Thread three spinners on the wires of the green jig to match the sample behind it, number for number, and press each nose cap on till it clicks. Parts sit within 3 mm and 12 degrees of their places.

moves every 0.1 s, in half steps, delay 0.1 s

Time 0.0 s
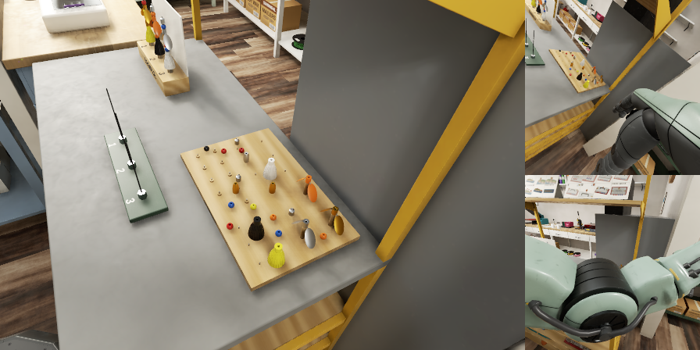C545 R494576240500600500563500578115t519487648i527625649m505626650r484626645e409550251

hold
B503500495
B509500483
B517500469
R502502499 B523499457
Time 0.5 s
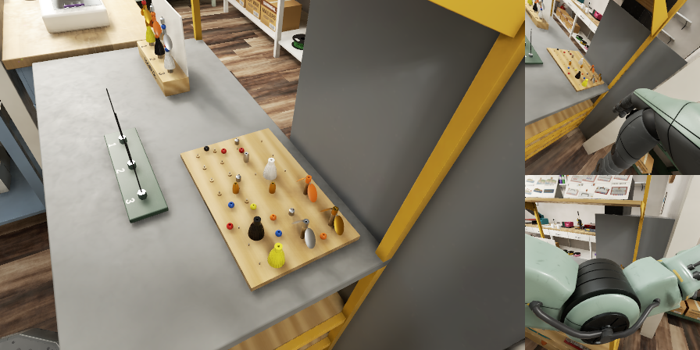C545 R494576232500600500567500574115t519487648i527625649m505626650r484626645e410550250

B525499452
B524499455
B520499463
B513500476
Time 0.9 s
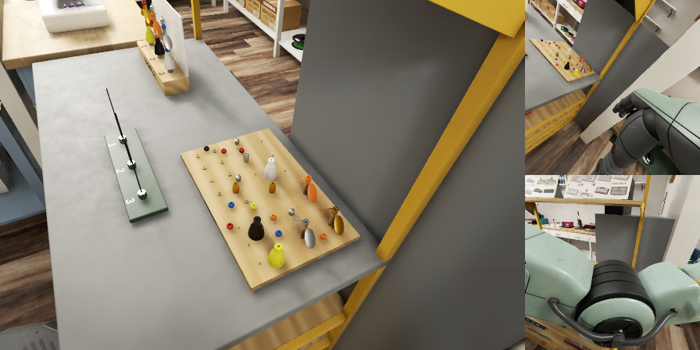C545 R494577218500600500576500565115t519487648i527625649m505626650r484626645e412550245

hold
R499498503
hold
hold
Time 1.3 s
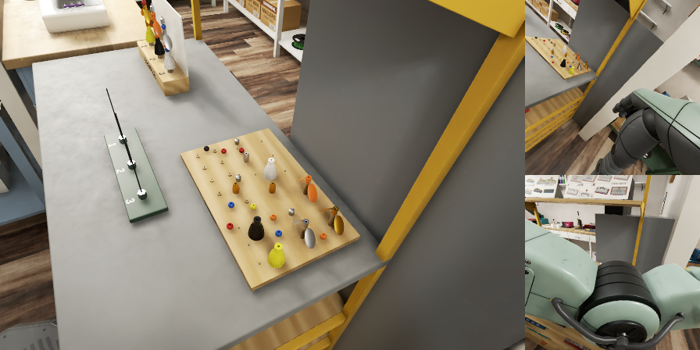C545 R493576217500600500577500564115t519487648i527625649m505626650r484626645e412550245

hold
hold
Ri499500500m500497500
Ri497500500m500477497r500485501
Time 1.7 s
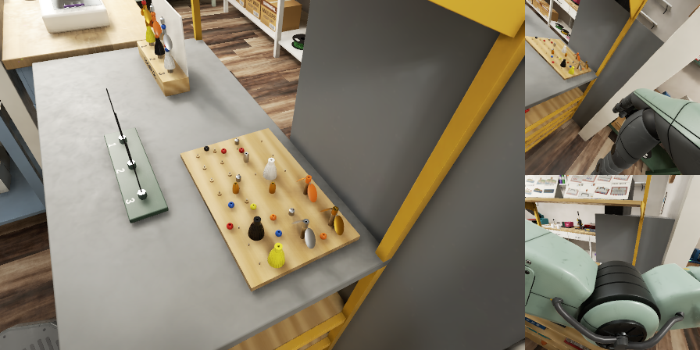C545 R494576217500600500577500564115t519487648i527625649m505623650r484626645e412550245

Ri495500500m501444479r500454492
Ri494500499m502435451r502428461
Rm502455447r503441442
Rm502483464r503472449
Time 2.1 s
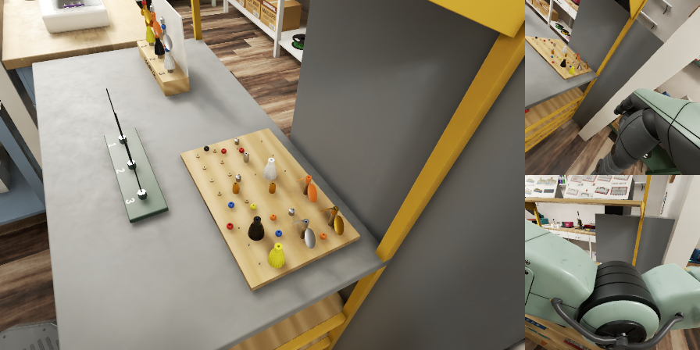C545 R494576217500600500577500564082t519487647i521621650m507555605r485553609e412550245

Rm501497486
Rm500500495r500499492
Rt500501500i499501500m500500498r500501495
R501500510t500504501i499497500r500501496
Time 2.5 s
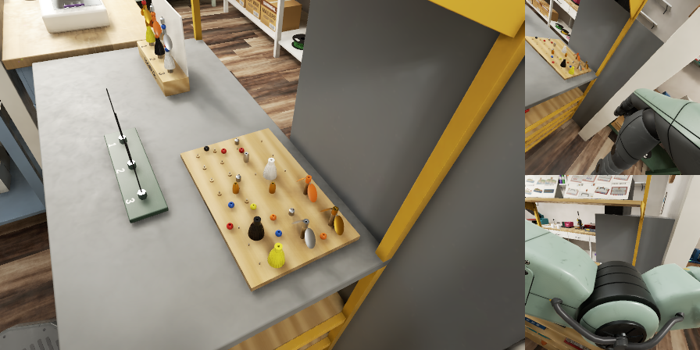C545 R494576217500600500577500564080t520487648i520620650m508553590r487547583e412550245

R503502522501502502500t500507501i499494500
R506504542503504501500t500509501i500491500
R512506564504506501500t500510501i500491500
R514514582505508502500t500510500i500490500
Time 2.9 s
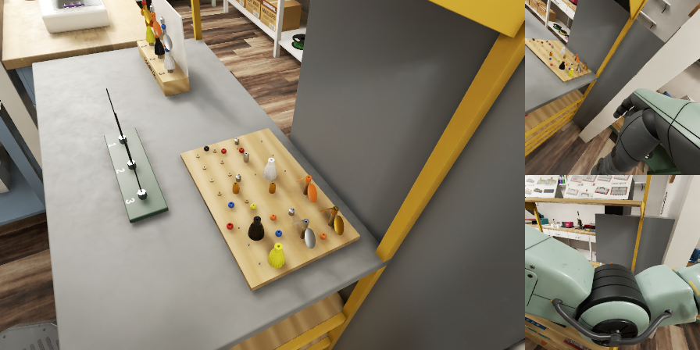C545 R495578228499600502579499561063t520499649i519609650m508552590r487548580e412555250

R514518595506508504500t500511500i500490500
R516520600506508504500t500510500i500489500
R516520600507510502500t500510500i500489500
R516522600507510502500t500510500i500489500
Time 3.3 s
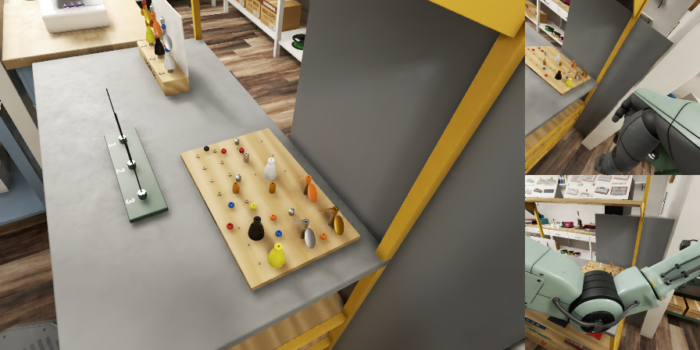C545 R499582250497600507583499555043t520512649i519595650m508552590r487548580e412564262

R514522599507508502500t500509500i500489500
R515524598507508502500t500509500i501489500
R515524598508508504500t500510500i501489500
R516524600507510502500t500510500i501494500
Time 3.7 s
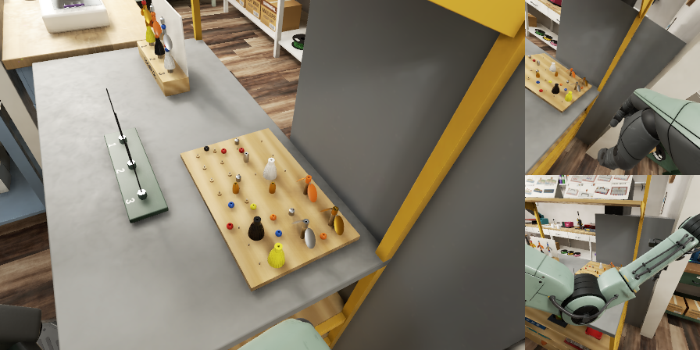C545 R502587273495599512587498550024t520523649i520582650m508552589r487548580e411571273

R516526600507510502500t500510500i500494500
R515528598507508502500t500503500i500498500
R515528598507508502500t500507498i501489498m500500499r500500498
R514530599507510502500t500502500i500499500m500500501r499500500
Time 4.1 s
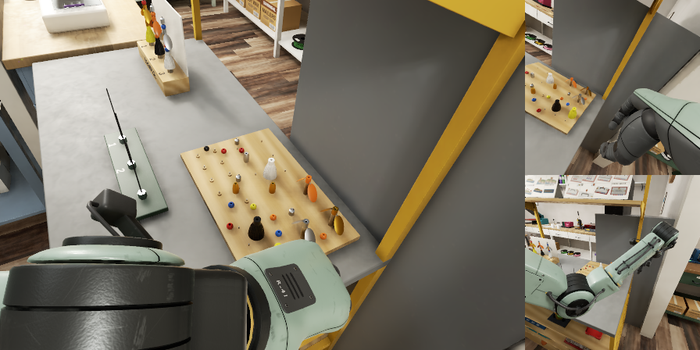C545 R506594295494598517590498543012t520532648i521574650m508552589r487548579e409576285

R515530597506510500500t500504500m500500501r500500501
R514536595506508500500t500507499i500495499m500500499r500500499
R514540595506508500500t500502500i500502500m500500499r501500500
R513548586506508500500
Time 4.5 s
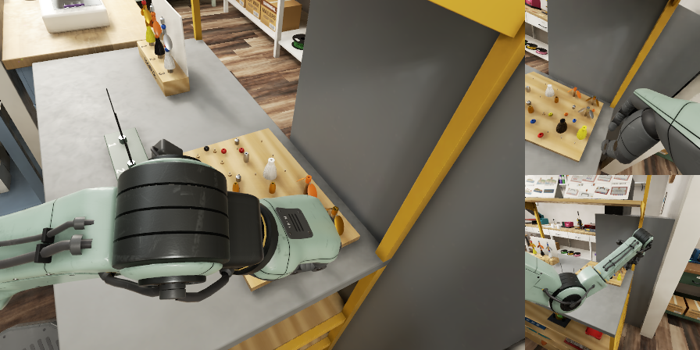C545 R509602316494597522593497537008t520536648i521574650m508552589r487548579e407579295

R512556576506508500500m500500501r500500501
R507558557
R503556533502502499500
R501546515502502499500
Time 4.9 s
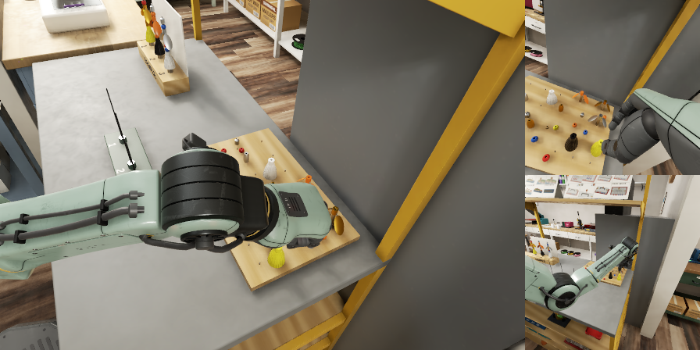C545 R510614327494597524594497534011t520535649i521578650m508552590r487548580e404582300

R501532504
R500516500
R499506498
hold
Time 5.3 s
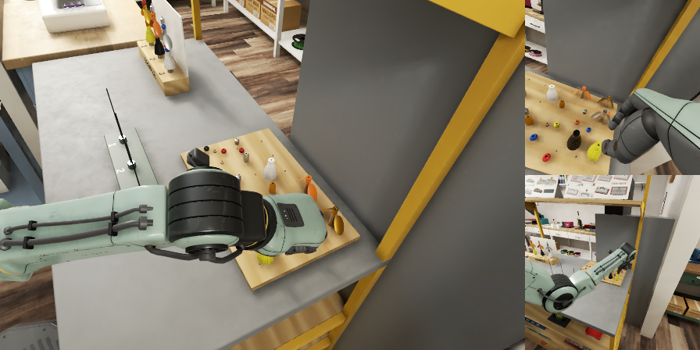C545 R510617327495597525594497534011t520535649i521578650m508552590r487548580e403582300

hold
hold
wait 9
R498488501
R496476501
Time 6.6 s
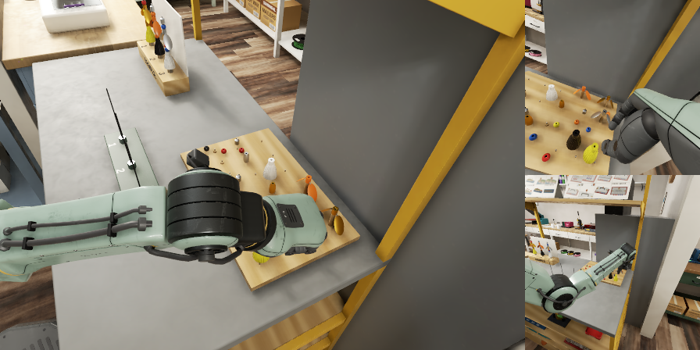C545 R510617327495597525594496534011t520535649i521578650m508552590r487548580e403582300

R483468506
R470470511
R470498511
R478526510500500500500
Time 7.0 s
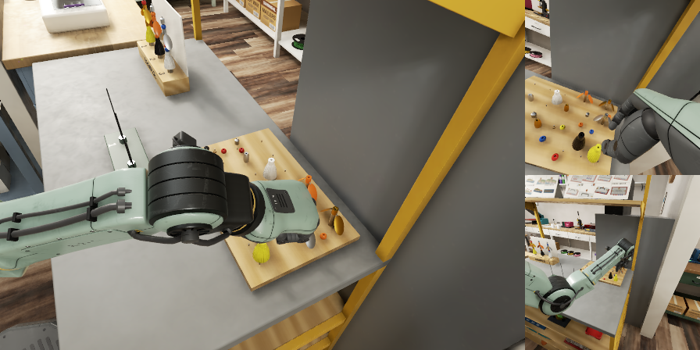C545 R505613329495597524594496533011t520535649i521578650m508552590r487548580e399585301

R489534504
R498524501
R500514500
hold
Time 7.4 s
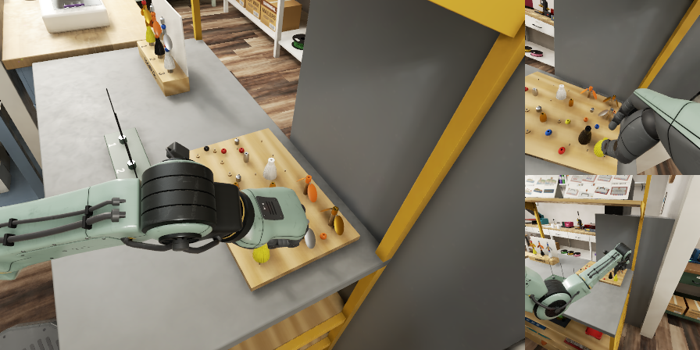C545 R504618330495597525594496534011t520535649i521578650m508552590r487548580e397586301

hold
hold
hold
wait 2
R500508500
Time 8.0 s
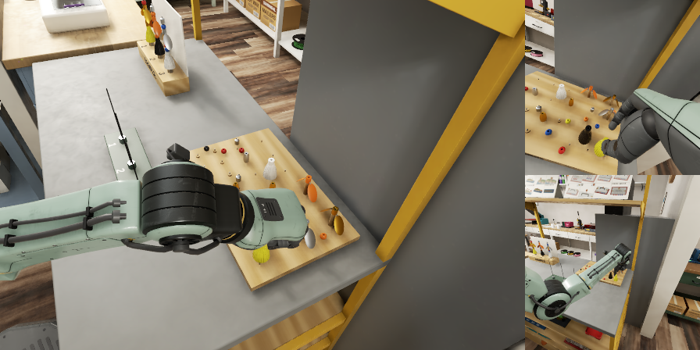C545 R504618330495597525594496534011t520535649i521578650m508552590r487548580e397586301

R500518500
R499526498
R499528498
R500524500
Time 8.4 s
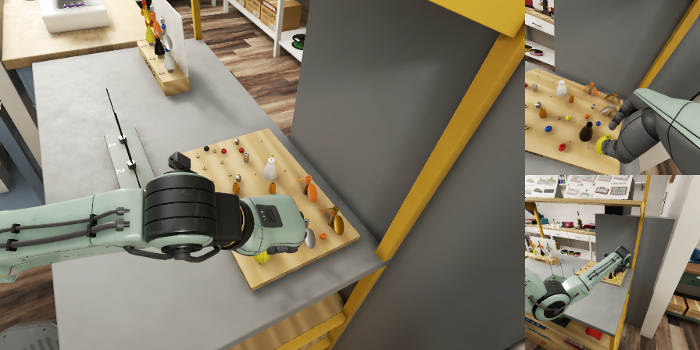C545 R504623329495597525594496534011t520535649i521578650m508552590r487548580e396587301

R498518501t500503500i500498500
R500510500t500506500i500495500
R500504500
Rt499505500i500495500
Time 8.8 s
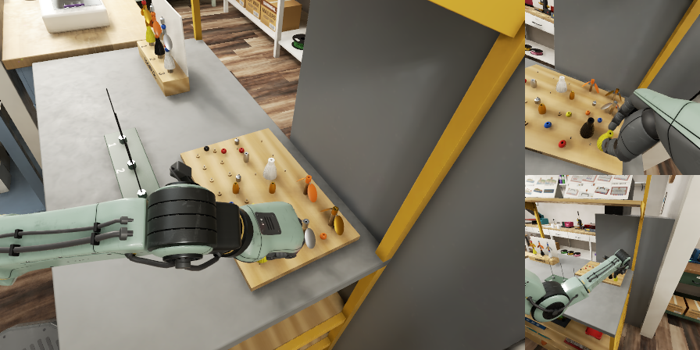C545 R504625329495597525594496534005t520539649i521574650m508552590r487548580e395587301

Rt500504500i501495500
Rt500504500i501495500
Rt500502499i500497499
Rt501507497i501493497m500500497r500500498
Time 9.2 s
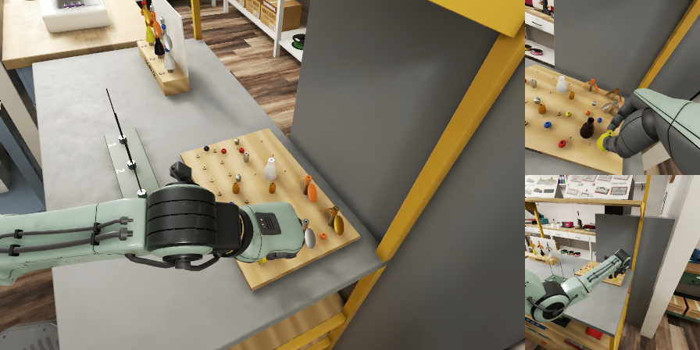C545 R504625329495597525594496534001t519541649i521571651m508552590r487548580e395587301

Rt502512496i502489496m500499496r500500496
Rt502513496i502489496
R500490500m500500496r500500496
R498478501m500500496r500500497
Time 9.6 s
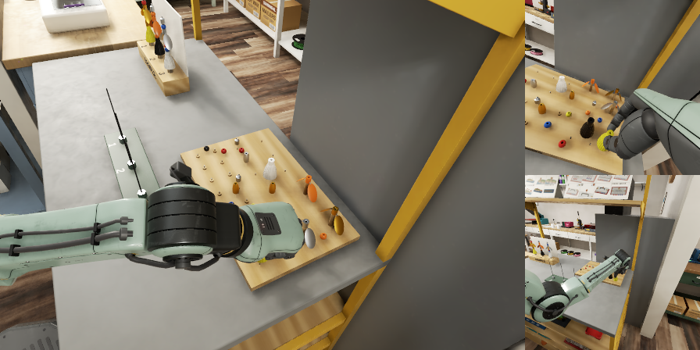C545 R504624329495597525594496534000t519543648i522570650m508552585r487549575e395587301

R497458503m500500496r500500497
R493442509500498500500m500500496r500501497
R474430524500496500500
R455430541500494500500m500500496r500501497
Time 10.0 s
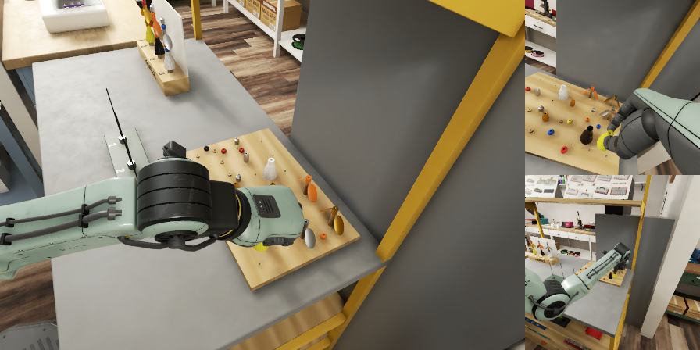C545 R500611333495597524594495535000t519543648i522570650m508552580r487550571e395587302

R439440555500490500500
R431450562501488502500m500501497r500501497
R428458566501488502500
R426462568501488502500
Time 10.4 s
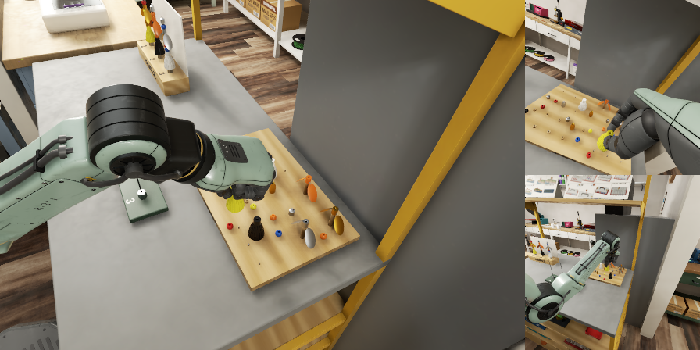C545 R487601345494597524591495541000t519543648i522570650m508553577r487551568e390590306

R424466569501488502500t503511497m500501499r500501499
R424470569501488504500
R423470569501488504500
R423470569501486502500
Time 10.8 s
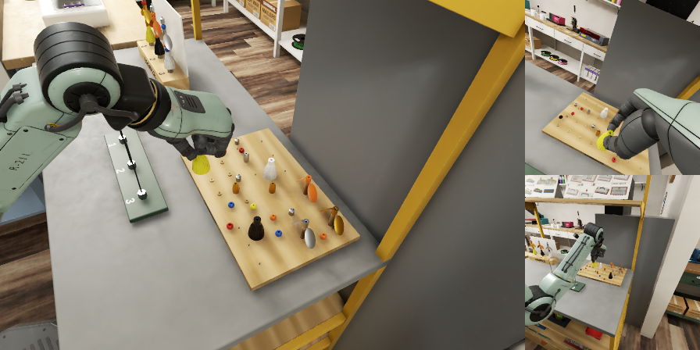C545 R468593361492597523587495550000t520542648i522570650m508554576r487551567e384592311

R424472569501486502500
R424474569501488502500
R423476569501488502500
R423476569501488502500
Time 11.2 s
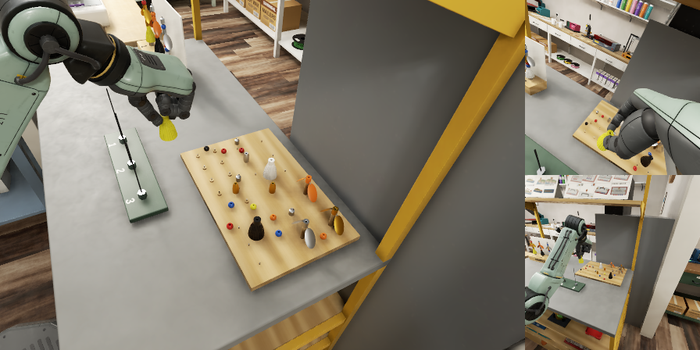C545 R453588375490597522582495557000t520542648i522570650m508554576r487551567e379593316

R423476569501488502500
R423478571501488502500
R423480571501488502500
R423482569501486502500
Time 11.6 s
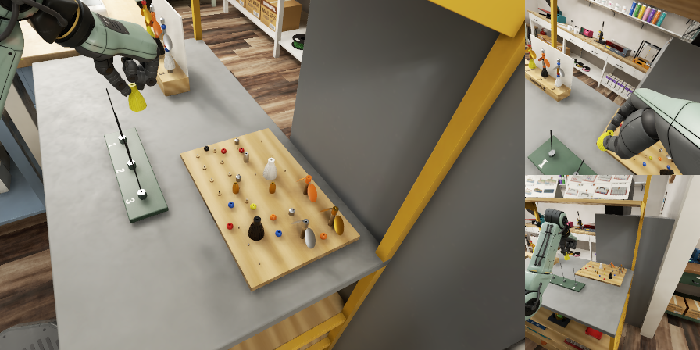C545 R433582392487597521576496564000t520542648i522570650m508554576r487551567e375593322

R424486567501488502500
R429492563501490502500
R441504555501490502500
R455512541502492499500
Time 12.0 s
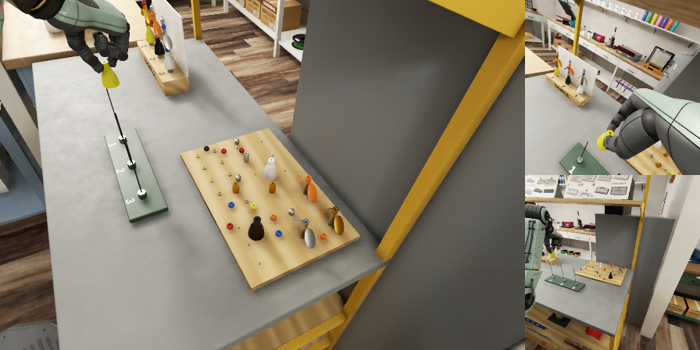C545 R419582405486597520571496570000t520542648i522570650m508554576r487551567e371593328

R474518524
R489518510501498502500
R496512501501498502500
hold
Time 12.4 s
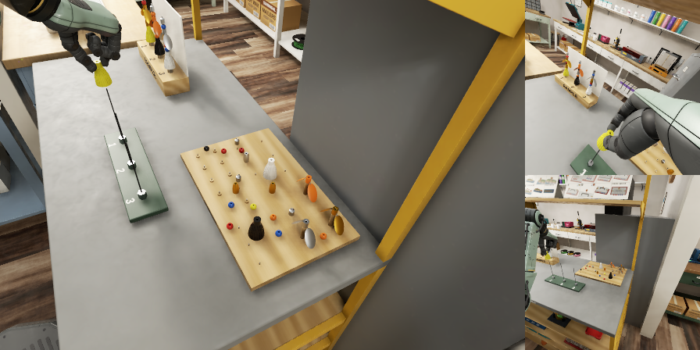C545 R416585407485597520570496571000t520542648i522570650m508554576r487551567e368594327

hold
hold
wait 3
R503502501499500498500
hold
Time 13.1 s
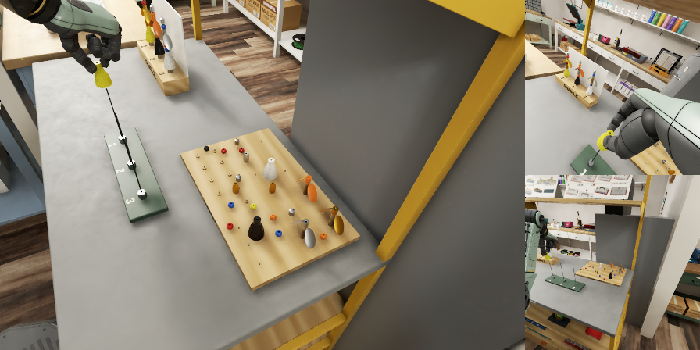C545 R417585407486597520570496571000t520542648i522570650m508554576r487551567e368594327

R502502499499500498500t503512497
R500502500
R500506500
R500512500
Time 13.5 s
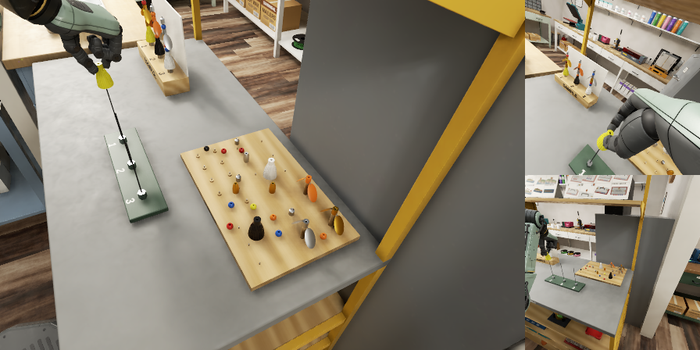C545 R417586407486597520570495571000t520543649i522570650m508554576r487551567e367594327

R500514500
R500516500
R500526500
R500538500
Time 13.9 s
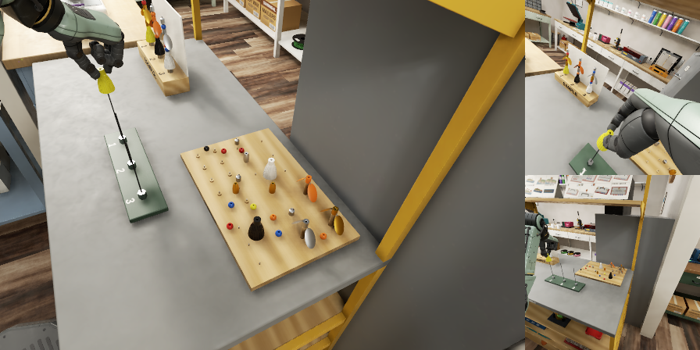C545 R417591407486597519570496571000t520543649i522570650m508554576r487551567e365595324

R500556500
R500572500
R500580500
R499580498
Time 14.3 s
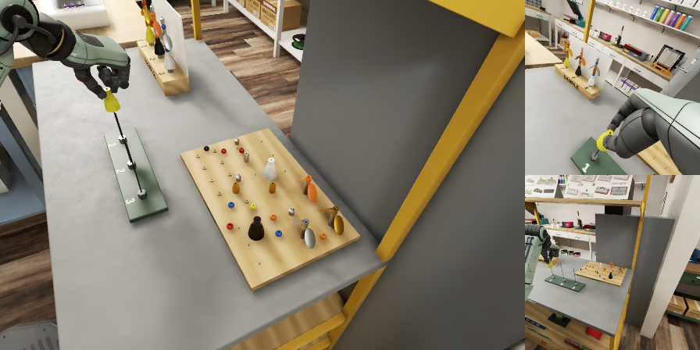C545 R417605407486597519570496571000t520543649i522570650m508554576r487551567e359598317

R499574498
R500564500t502509497i501492498
R500548500t501503499i500497499
R500532500t500499500i500500499
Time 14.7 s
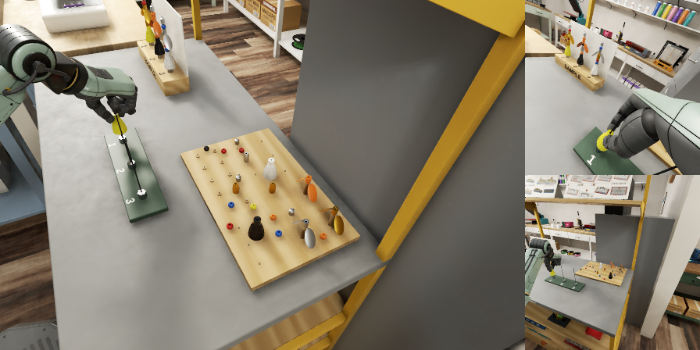C545 R417620407486597519570496571001t520542649i521571650m508554576r487551567e354599312

R500516500i500500499
R500508500t500499500i500501500
Rt500499500
Rt500497500i500503500
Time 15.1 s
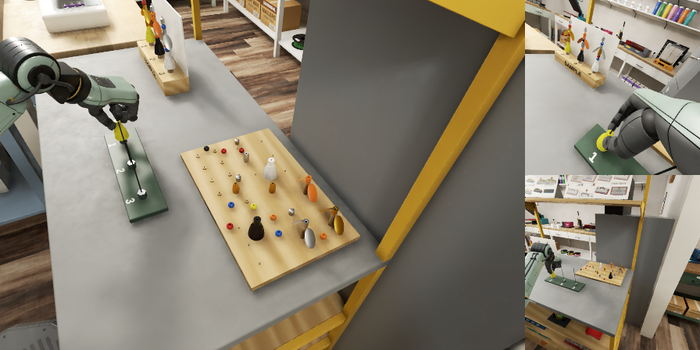C545 R417621407486597520570495571004t520540649i521572650m508554576r487551567e354599311

Rt500494500i499505500m500499503r500499503
Rm500497505r500499506
Rm500499509r500499506
R500498500t500499500m500500507r500499507
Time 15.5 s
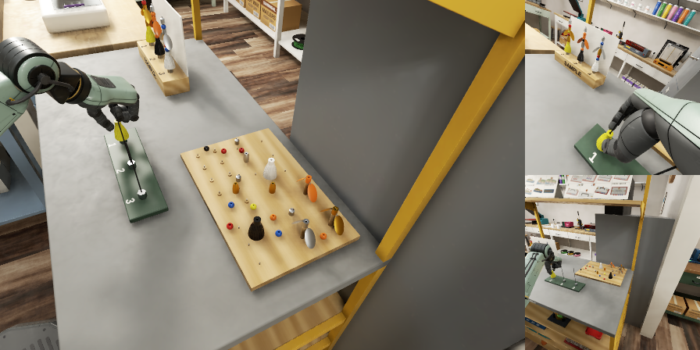C545 R417621407486597520570495571010t520535649i521577650m508551581r487550573e354599311

R500488500m500500505r500499506
R500472500m500499504r500498505
R500450500m500500503r500499503
R500430500
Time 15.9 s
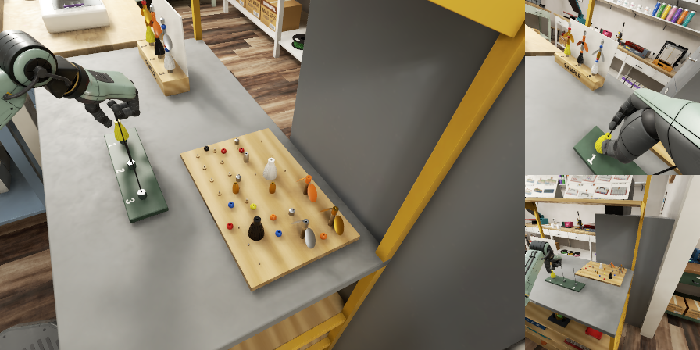C545 R417615407486597520570495571011t520535649i521577650m508551588r487548579e355599313

R500412500498500501500m499501502
R502402499
R512400492498502501500
R528410477500504500500
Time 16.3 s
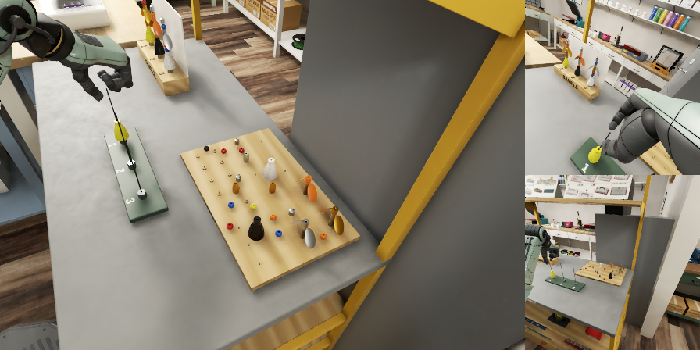C545 R418595406487597520571495570011t520535649i521578650m508552589r487548580e363596321

R551436459501506502500
R571464443499508503500
R582488437498510501500
R582504437500512500500
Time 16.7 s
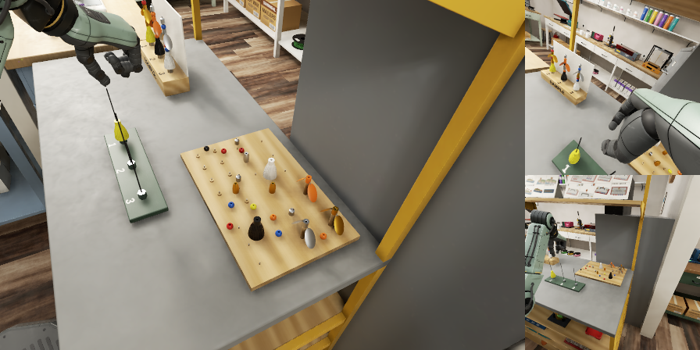C545 R434586394488597521576496565011t520535649i521578650m508552589r487548580e373594323

R579514436500512500500
R579518436500510500500
R582520437500510500500
R580524438499512498500
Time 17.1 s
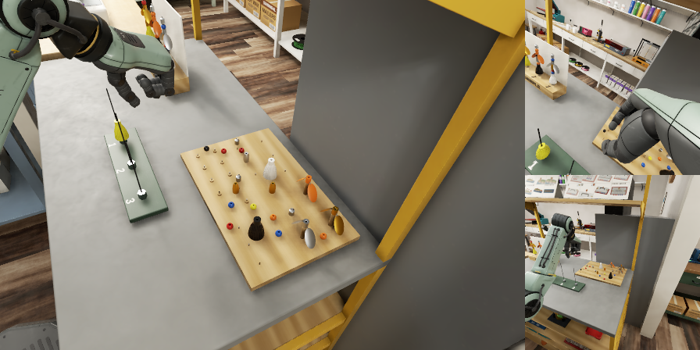C545 R450589381488597522580496560011t520535649i521578650m508552589r487548580e378593318

R578526439499512498500
R578528439499512498500
R578528439499512498500
R578530439500512500500
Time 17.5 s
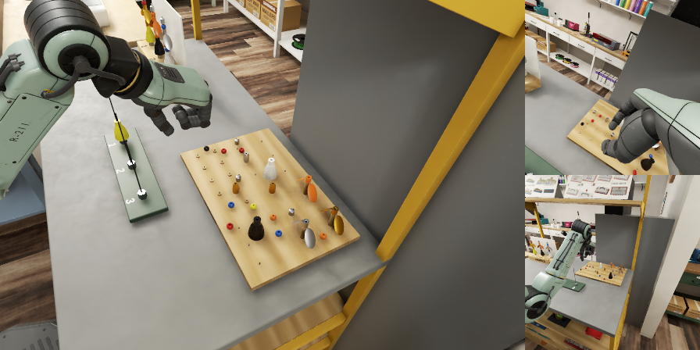C545 R470596366490597523585496552011t520535649i521578650m508552589r487548580e383592313

R578532439500512500500
R576534439499512498500
R576534439499510498500
R575536442499510498500
